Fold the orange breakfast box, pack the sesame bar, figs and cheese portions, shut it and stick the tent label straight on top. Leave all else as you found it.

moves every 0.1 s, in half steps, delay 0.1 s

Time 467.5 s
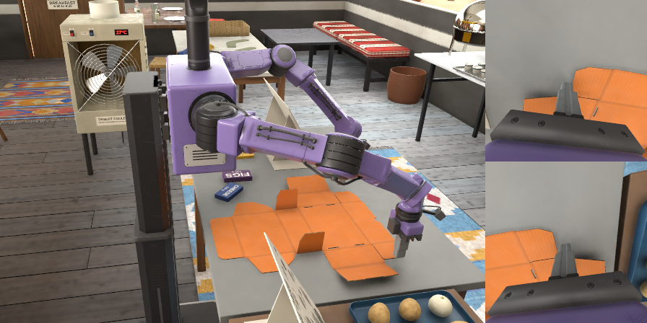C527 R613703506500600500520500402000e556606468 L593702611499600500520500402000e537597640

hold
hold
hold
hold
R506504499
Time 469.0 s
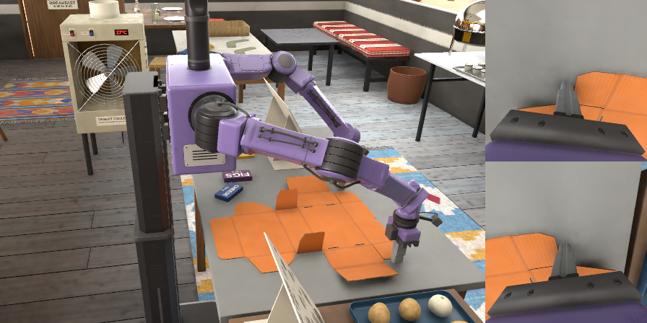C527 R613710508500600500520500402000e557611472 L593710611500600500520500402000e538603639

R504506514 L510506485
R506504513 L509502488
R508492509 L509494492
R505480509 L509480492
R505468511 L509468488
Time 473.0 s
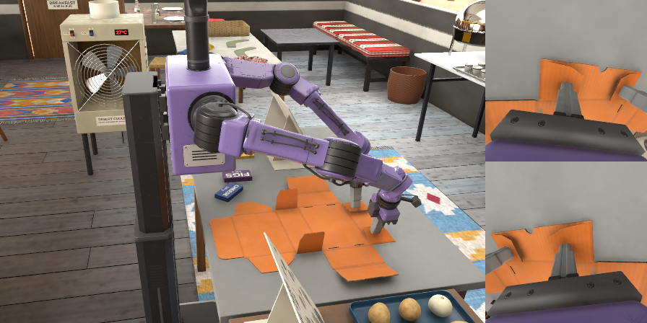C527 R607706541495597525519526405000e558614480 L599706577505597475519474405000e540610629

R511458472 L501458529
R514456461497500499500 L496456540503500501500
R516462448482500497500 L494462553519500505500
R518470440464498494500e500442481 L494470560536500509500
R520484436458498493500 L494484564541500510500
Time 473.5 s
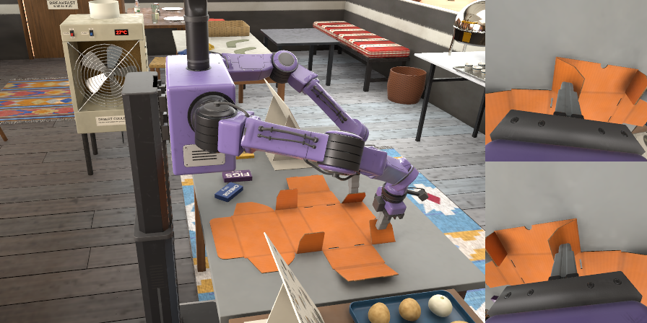C527 R608697532497599516520517403000e558605475 L597697587504599484519483403000e540599634

R520496436464500494500 L494496564536500509500
R515504456 L497504546522500505500
R511504479490500499500 L502504522
R507504496
hold
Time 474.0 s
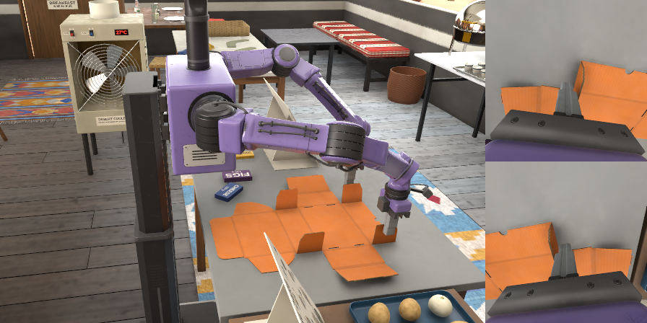C527 R610696523500600500520500402000e559602476 L596696595500600500520500402000e540595631

hold
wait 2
L506506499
R507506503
hold
hold
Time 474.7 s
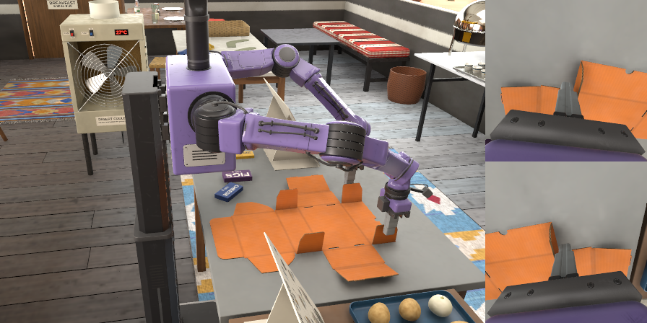C527 R610696524500600500520500402000e559602476 L596696595500600500520500402000e540595631

hold
R527506502500536500500 L459496483499500505500e491454520
R547508504502570499500 L416492462498500513500e488438519
R564510506503596498500 L400496427498500515500e493442500
R567508506502600496500 L415510402497500518540
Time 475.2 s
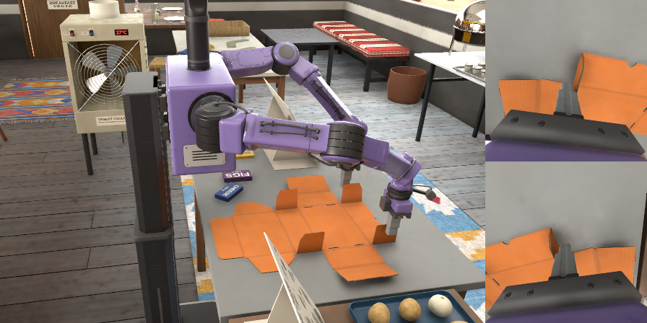C527 R615696524500600501494501400000e560604480 L586695591496600499520500402000e539590632

R570510507502600496500 L434524379497500518540
R571512509502600496500 L446534369497500518540
R557516517502600496500 L457546367497500518540
R540518527502600496500 L464554375496500516539
R519520540502600496500 L478552413
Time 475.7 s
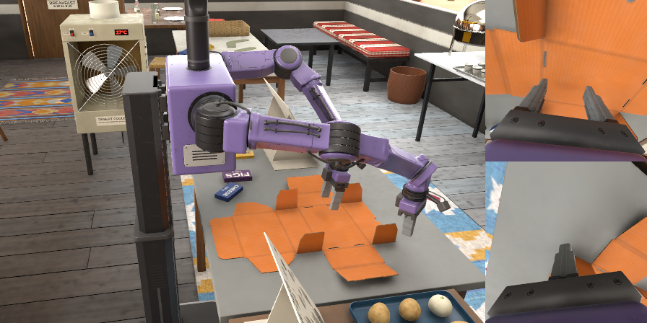C527 R627698526504600502426504433000e560609493 L572701564483598497520500402093e542599615

R506522545503596498500e503476512 L492544456
R503518536502566499500e502476496 L504532491
R504512521500532500500e503470486 L507526500
R495506503 L507520500
R479502496 L505518497
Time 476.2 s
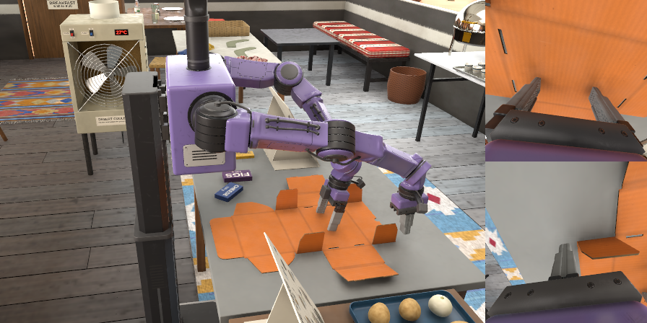C527 R626701533506600501402506480000e560610498 L570708556480598496520500402094e542605610

R475492494 L505518497500500500500
R479480496 L505522497
R478470499500500504500 L505524497
R470468497498500508500
R460468496497500511500
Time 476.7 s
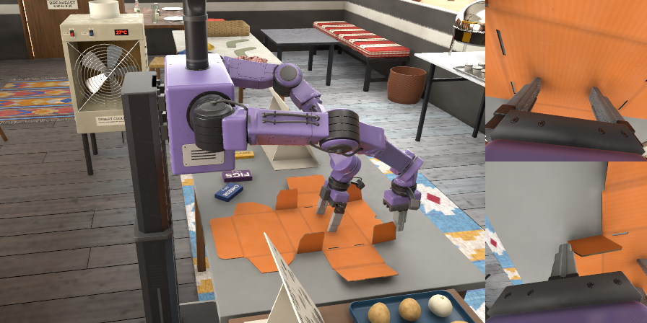C527 R619695532506600501402506480000e561599490 L570709556480598496520500402094e542606609

R450470495497500511500
R442476493499500510500e488430449
R438484493
R435496493
R432506492
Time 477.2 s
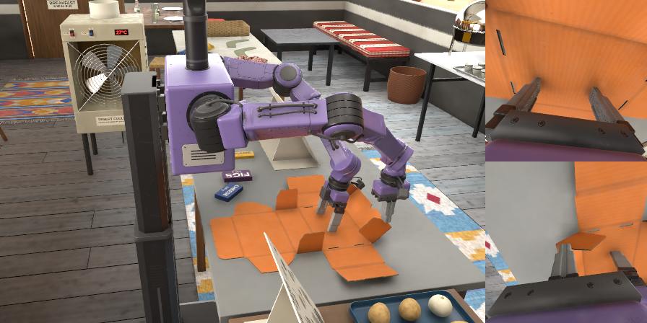C527 R606688531502600500402502480000e559587483 L570709556480598496520500402094e542606610

R430516493
R436524494
R458522497
R489514497
R532502499
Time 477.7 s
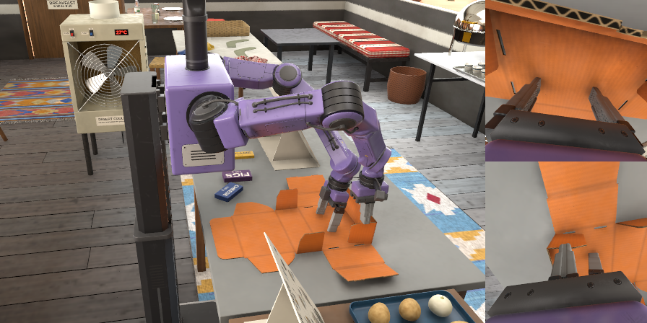C527 R591689529501600500402501480000e557582479 L570709556481598496520500402094e542606610

R565494503e500500496
R589494504e504512502
R594502504
R594510504
R586516506501500497500
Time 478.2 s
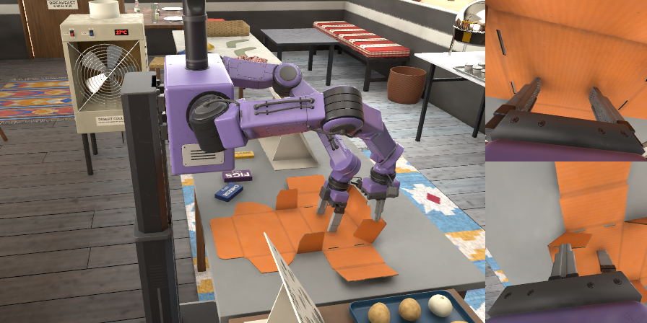C527 R604687530500600500402500480000e559588483 L570709556481598496520500402094e542606609

R565514507
hold
hold
hold
hold
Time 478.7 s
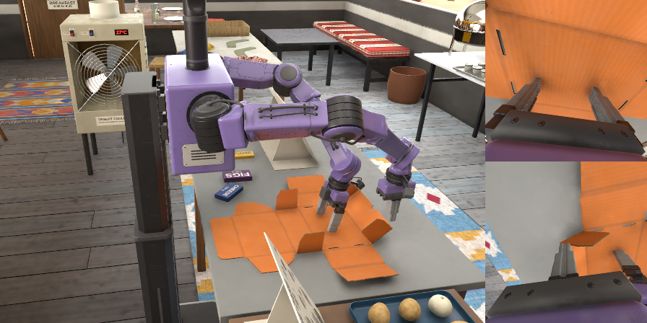C527 R612688531501600501402501480000e560592486 L570709556480598496520500402094e542606610

hold
hold
R514508501
R518510499
hold
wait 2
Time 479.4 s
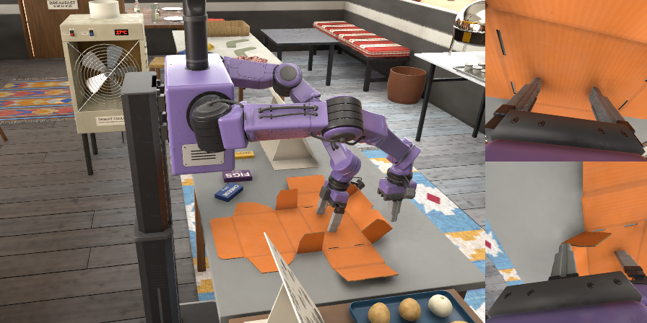C527 R613688531501600501402501480000e560593487 L570709556480598496520500402094e542606610

R505510455
R492514414
R449518405e468442393
R402520431e460432400
R367522459e455426415
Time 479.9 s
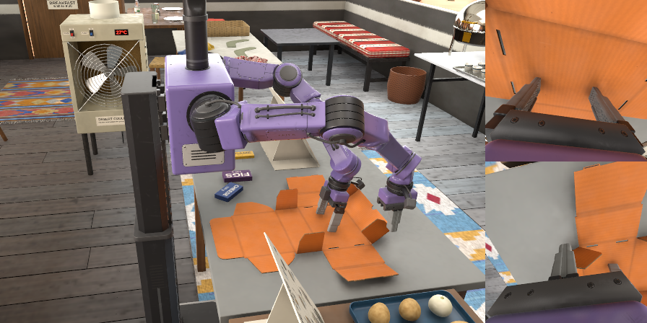C527 R605690517502600501402502480000e557587473 L570709556480598496520500402094e542606610

R355522469499500503500e455430429
R352524473
R353524470
R352524468e461448463
R353522470e464456468
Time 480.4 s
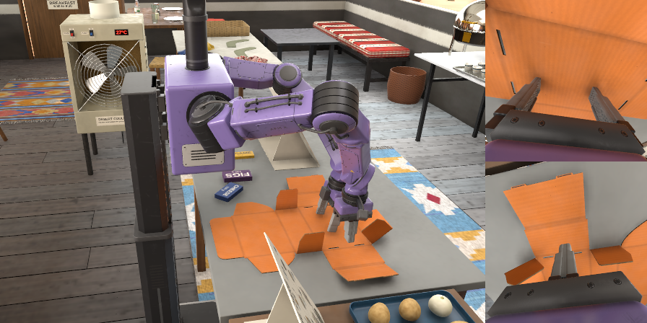C527 R571693509502600500402502480000e550576463 L570709556480598496520500402094e542606610

R353524474e471472471
R360526484e482490478
R381534523e512522504
R413540562e538544536
R467532565e536538544
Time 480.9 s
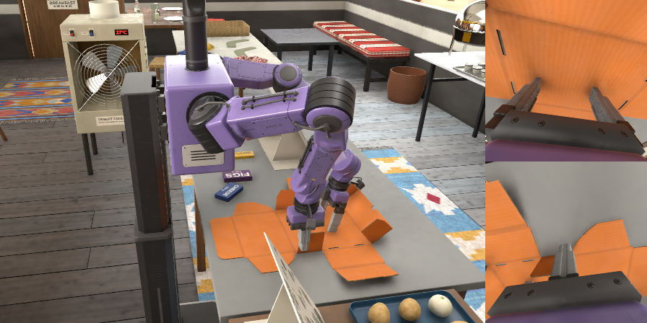C527 R540699510502600500402502480000e550577463 L570709556481598496520500402094e542606610

R512518539499500503500e517514527
R534498514e498486504
R533486504e490474495
R534474505500500504500e484464493
R540470508498500508500e484460496
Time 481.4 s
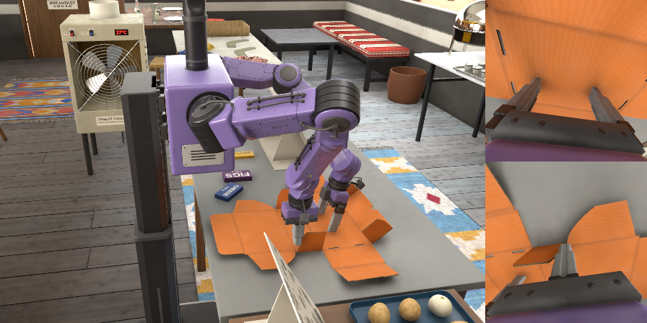C527 R542698516500600500402500480000e552577468 L570709556481598496520500402094e542606610

R548468510497500514500
R555468513495500519500 L503524498
R563472516496500524500
R567476518495500526500
R572486519497500525500
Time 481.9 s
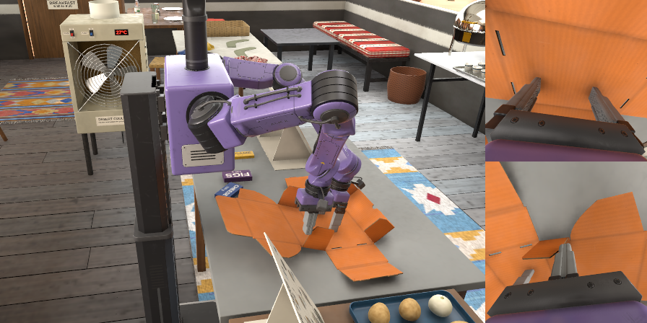C527 R550689518484599496403483481000e551574468 L570709556482598496521500402094e542606609

R575492520497500525500
R576502522497500525500
R576510522497500525500
R571520520497500523500
R564526517496500521500
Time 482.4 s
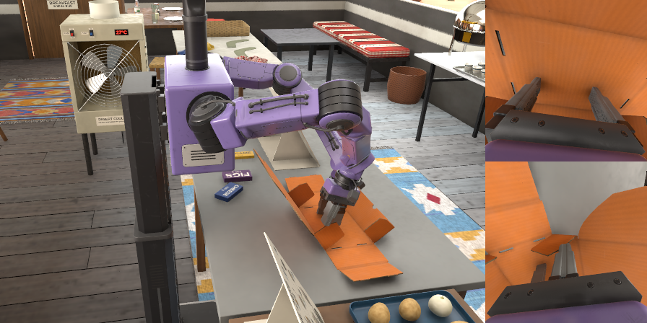C527 R564686523464593493409463482000e556581474 L570709556481598496521500402094e542606609

R552530513
R543530509500500507500
R526526505
hold
hold
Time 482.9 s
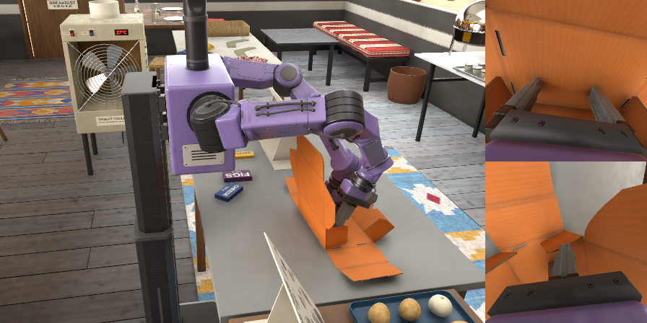C527 R572689525459591492411458482000e559587480 L570709556481598496521500402094e542606609

hold
hold
L500516500499496503500
L506478506503468501500
L511434514508434498500e499394526
L525396527510408494500e495364534
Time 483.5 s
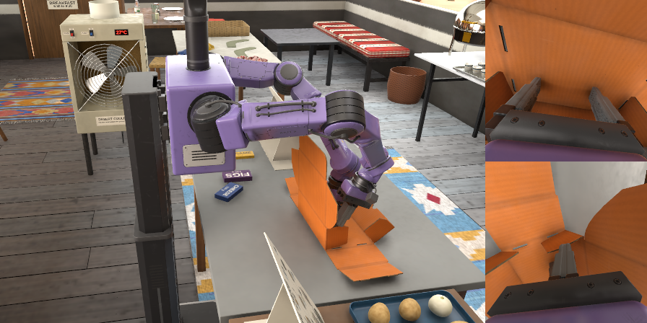C527 R572689525459591492411458482000e558587480 L571704557483598495537501407094e542600611

L532386541512400493500
L544396557512398493500
L557408571512398493494
L565428584513398494500
L568446592513398494500
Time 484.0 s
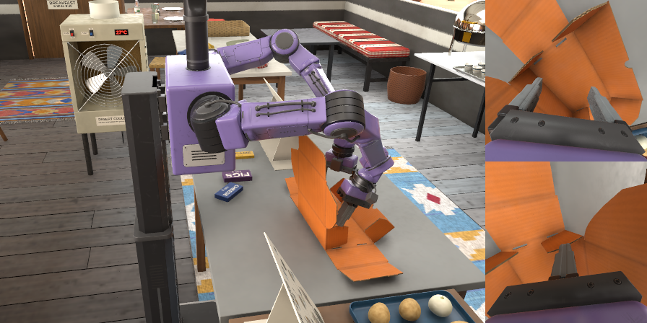C527 R572689525459591492411458482000e558587480 L580681570494600494592503460088e538576617

L567480600512398493500
L566514598512406493500
L547558570509436495500
L522584533503468498492
L490566503
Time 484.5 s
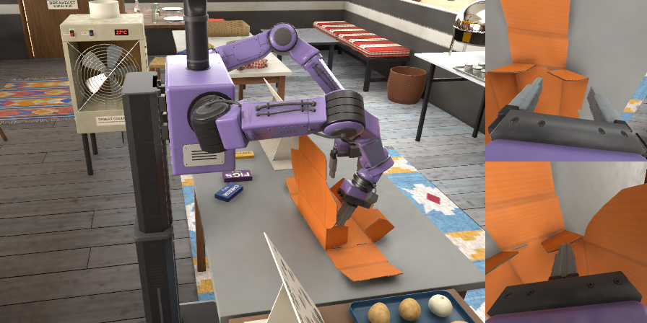C527 R572689525459591492411459482000e558587480 L590686588500600500598500520080e538577617

L471530492500500500490
L462500488
L461494489
L461498489
L459502490
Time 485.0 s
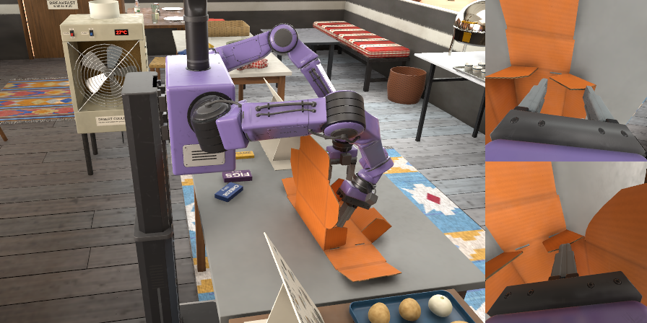C527 R572689525459591492411458482000e559587480 L582688587501600500598499520070e537573615

L454510490
L452514490
L452520490
L456526489
L470530493
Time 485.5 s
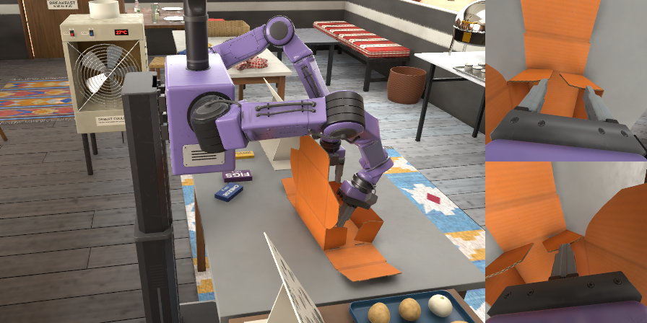C527 R571689525459591492411458482000e559587480 L571688584502600500598498520070e534567612

L485530495
L500528496
L508526493
L509526492
hold
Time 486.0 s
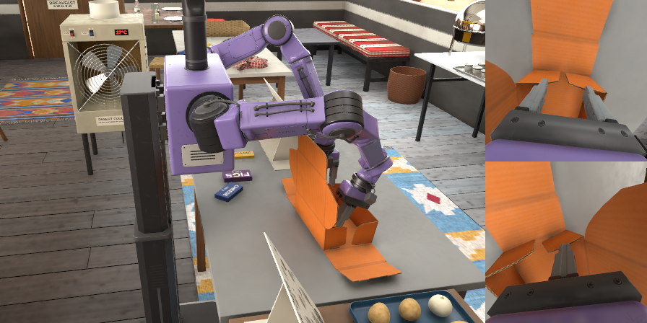C527 R571689525459591492411459482000e559587480 L569689583502600501598498520069e534567610

hold
hold
hold
R520490479503482498500e487476463
R532472457509464495500
R552472431515440491500
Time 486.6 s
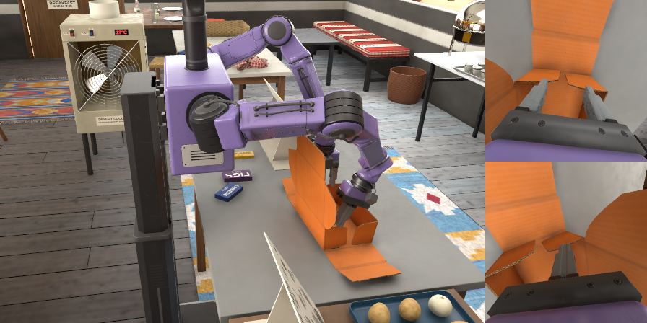C527 R573686522462592490412461473000e558586476 L569689582502600501598498520069e534567609

R560492414519424489500
R565510407522414487500
R563522403522410487500e456506400
R554534404522410487500e447518394
R544548403521410485500
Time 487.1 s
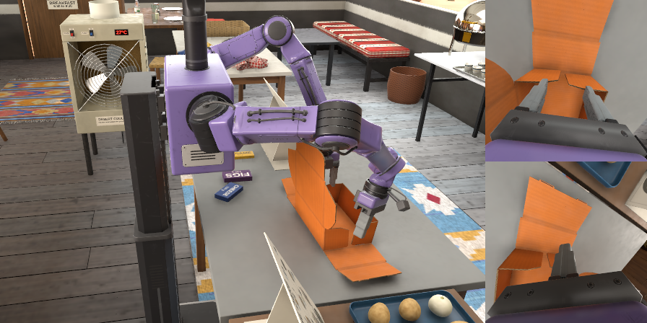C527 R584687501479597487445478420000e552588460 L568689582502600501598498520069e534567609

R540554403523412484500
R536558406523412484500
R535558407521412485500
R532556413519416486500
R525540438513442490500
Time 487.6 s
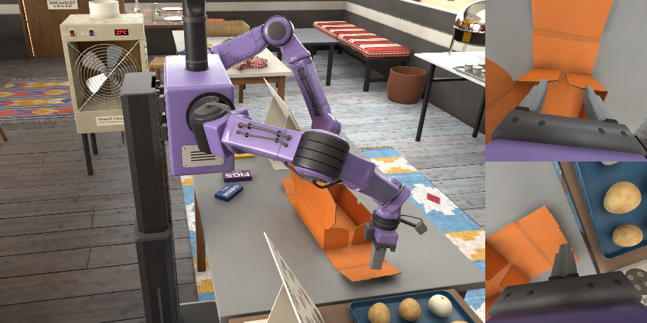C527 R590697480497600497507497400000e540597443 L568689582502600501598498520069e534567610

R518524468507470496500
R512510493502492499500
hold
hold
R509508499
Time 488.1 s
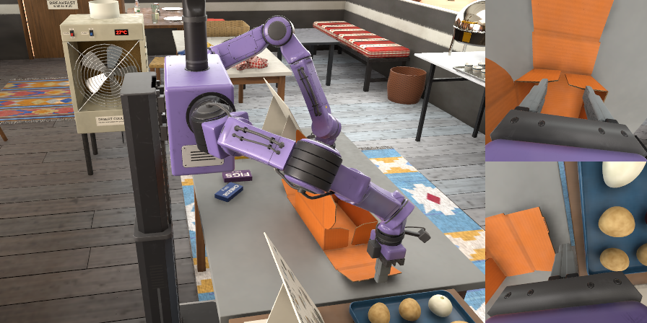C527 R591699476500600500520500402000e538598440 L569689582502600501598498520069e534567610

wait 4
R508508502
hold
hold
hold
R516534511500494500500
R523560523500488500500e512518509
R520568525e514522515
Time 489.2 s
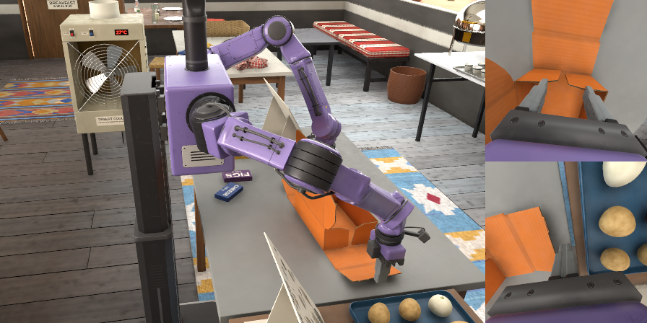C527 R592702477501600500521500402000e540600443 L569689582502600501598498520069e534567610

R514552519e506518506
R508530514
R505512516501500502500
R505490516505500501500
R504470519512500504500
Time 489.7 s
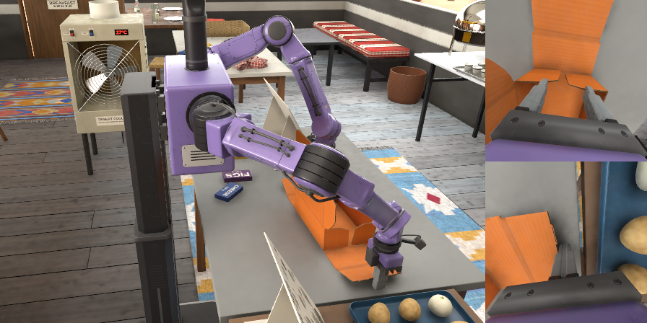C527 R592709481500600501525500403000e543603445 L569689582502600501598498520069e534567610

R502452527523500507500
R501440537532500511500
R496426556545498512500
R491418573553498515520
R488418584546500514500
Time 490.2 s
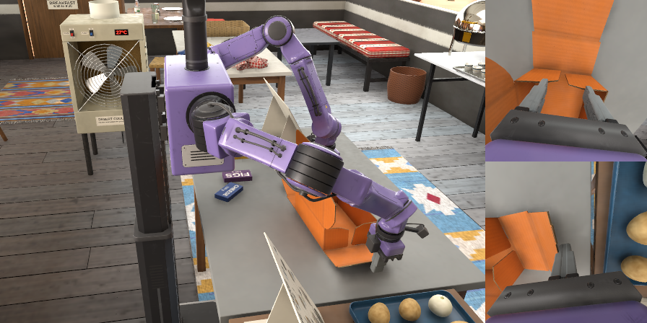C527 R590695489495597523525524406000e537599439 L569689582502600501598498520069e534567610

R487430587532500511540
R487450590e482486485
R486470593507500503524e495492496
R485494598
R485512595
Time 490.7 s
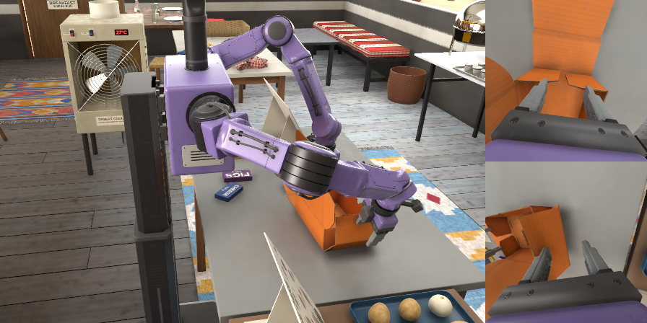C527 R585681509490591541523542412070e537598440 L569689582502600500598498520069e534567610

R491518566
R501514532
hold
hold
R501524529498498501506
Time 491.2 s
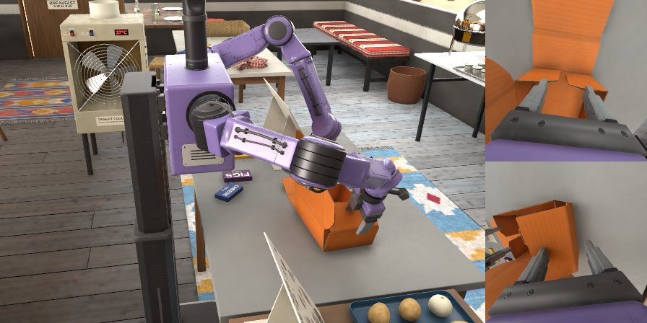C527 R583682519490591541523542412070e541597443 L569689582502600500598498520069e534567610

R495540557498498501508
R493554565496498500500
R497556549490500499500
R501552529484500500500
R502548520477500505491
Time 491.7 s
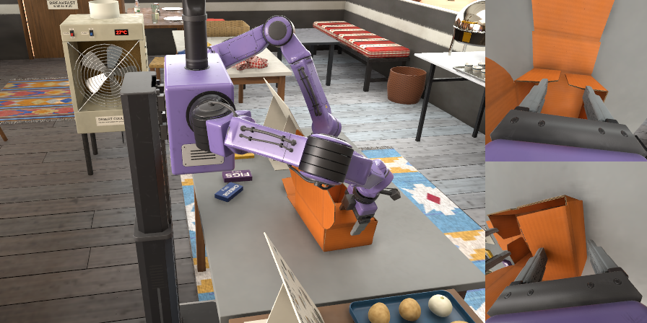C527 R580689529490592538523540411078e548599451 L569689582502600500598498520069e534567610

R503550510468498510500
R502552503463498516487
R500556496460496519500
R499556491461496524492
R500550488462494523500
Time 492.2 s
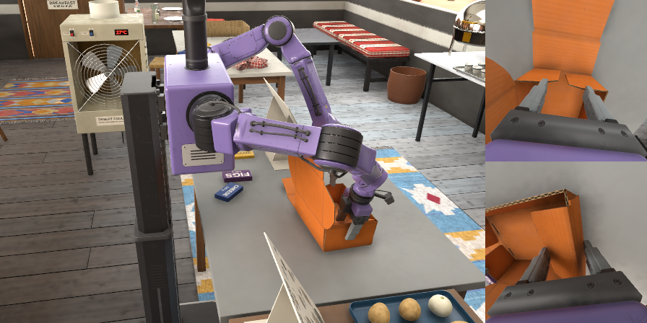C527 R578699530481597515522519404057e556600468 L569689582502600500598498520069e534567610

R502540487467494522490
R503526482472494519500
R504518479479494515483
R506510475483494510500e500492500
R509504480485494507490
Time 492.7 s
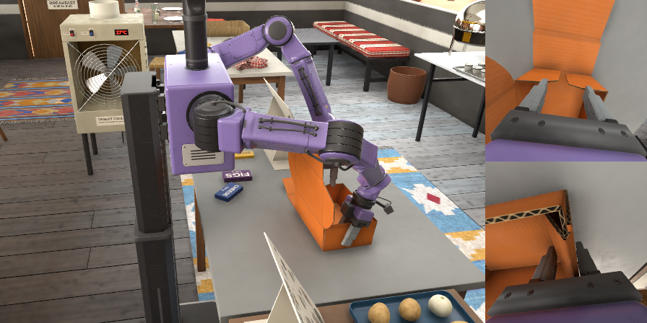C527 R577705526467594493524501403032e559603479 L569689582502600500598498520069e534567610

R513510478483494503490
R513516483481492500493
R511522487483494499500
R509526492487494498500
R510530497
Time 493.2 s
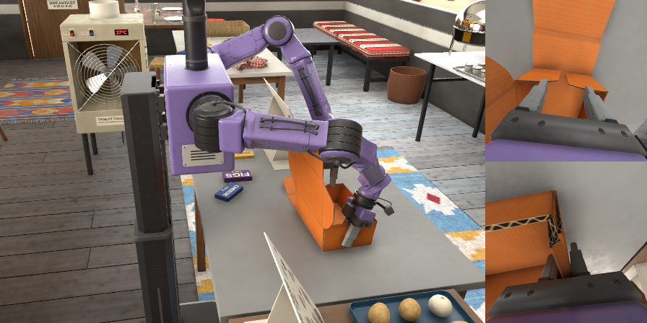C527 R577705523467593482528492404019e560604483 L569689582502600500598498520069e534567610

R508532498
hold
R506528499496498505500
R504518502501500506500
R503510505508504509500
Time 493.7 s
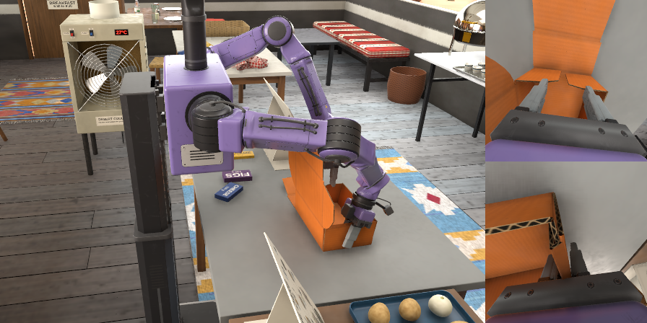C527 R578706523469593482528491405019e560604482 L569689582502600500598498520069e534567610

R503508505
R504508502504502507491
R505508501500500504491
R504508502499500505492
R505508501498500504493
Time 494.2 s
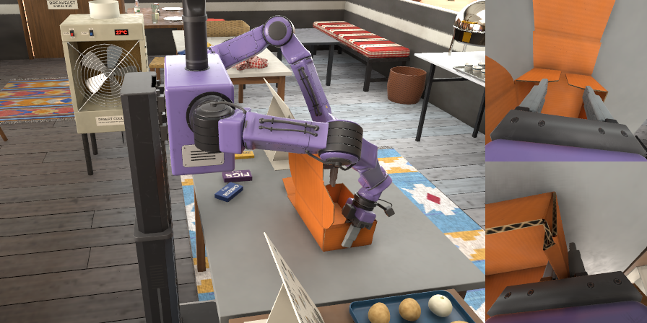C527 R578706523467593487526496404014e560604480 L569689582502600501598498520068e534567610

R505510501496498505493
hold
hold
hold
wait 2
R505514497493496504508
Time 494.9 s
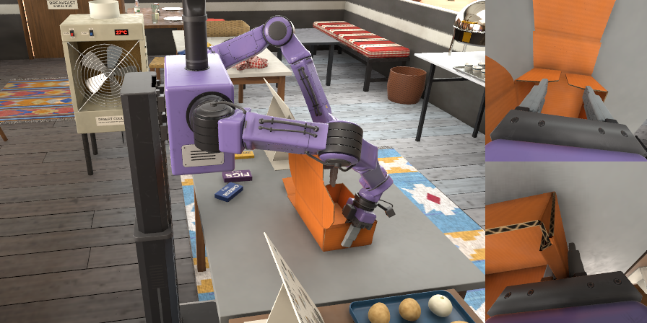C527 R577706523466593489525498403013e559604480 L569689582502600501598498520068e534567610

R507520496
R507524496495496503508
R507530496495496503500
R507532496
R506534494493496504508
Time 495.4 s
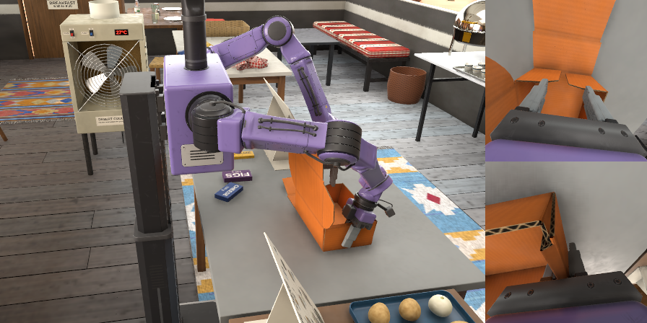C527 R578706523467594488526497403015e560604480 L569689582502600500598498520068e534567610

R506534494491496505500
hold
R503530493490496506500
R505530492490494506512
R505530490484492505500
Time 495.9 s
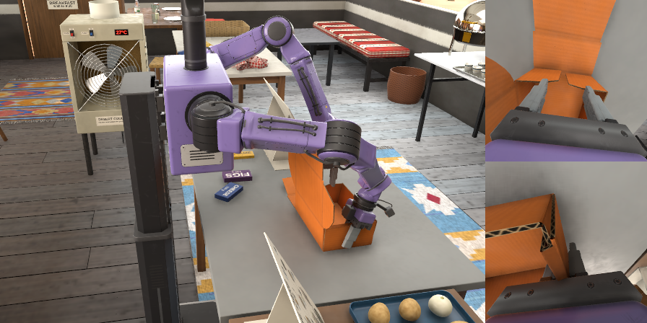C527 R578707523469594486526494404027e560604481 L569689582501600500598499520069e534567610

R504528488480490505506
R504528488480492505500
R504528491483492506500
R503528493486494508500
hold
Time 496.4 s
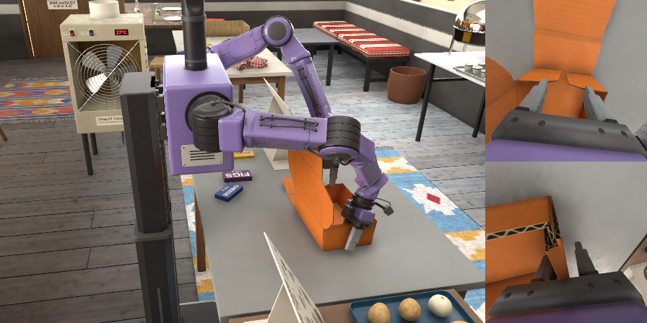C527 R579706521472593477529485405035e560603485 L569689582501600500598499520069e534568610

R501524497495498510500
R501520502500500512500
R501518502
R502518499499500510500
hold
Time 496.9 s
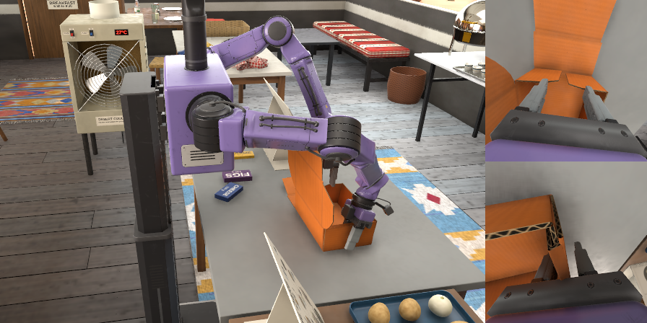C527 R578706522471593479529487405033e560603484 L568689582501600500598499520069e534567610

hold
hold
R499512505505504509487
R494506513513510511500
R495506510513508511500
R499508505507504508479
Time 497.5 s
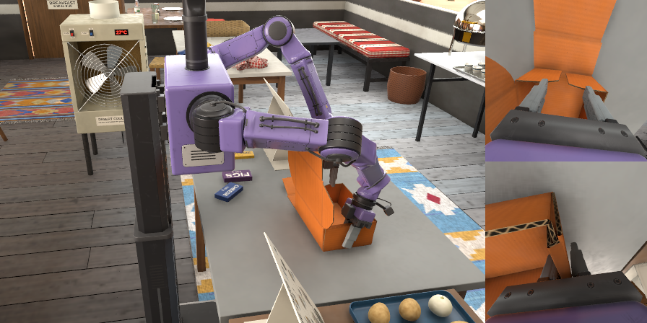C527 R577706523467593485526494404021e560603481 L569689582501600500598499520069e534567610

hold
hold
hold
R504510500
R504510500494498501500
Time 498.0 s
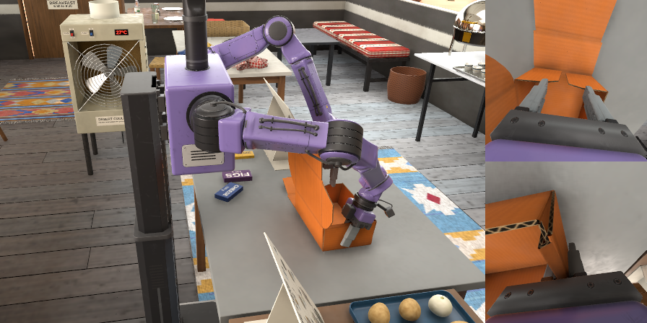C527 R577705524465593490524498403013e560604480 L569689582501600500598499520069e534567610

hold
hold
R505512497492496502508
R506514494
R506520494
R504524495496498500508
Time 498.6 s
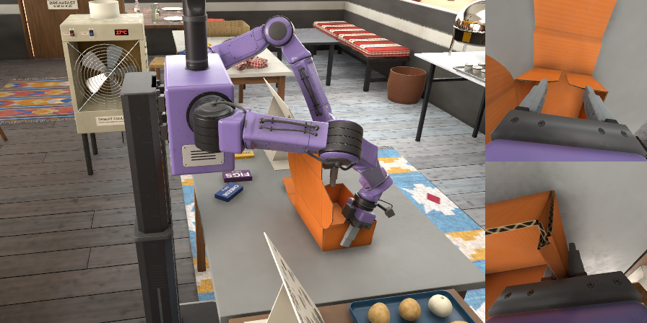C527 R577705523465593488524497403014e560604480 L569689582501600500598499520069e534567610

R505528497497498502500
R505532497497498502508
R504532495495498503500
R504532495493498504508
hold
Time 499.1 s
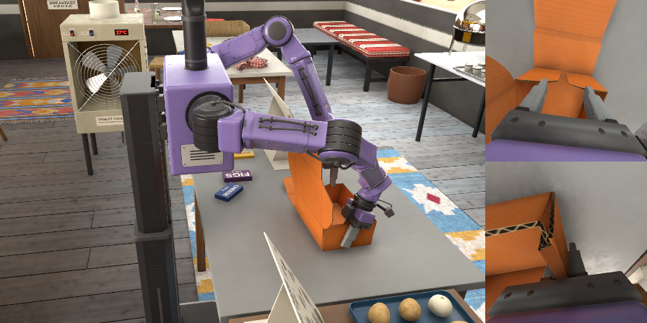C527 R577706523467594488524496403015e560604481 L569689582501600500598499520069e534568610

R503530493494496506500
R503528493491496505500
Re500498500
R503528493491496505500 Le494490494
hold
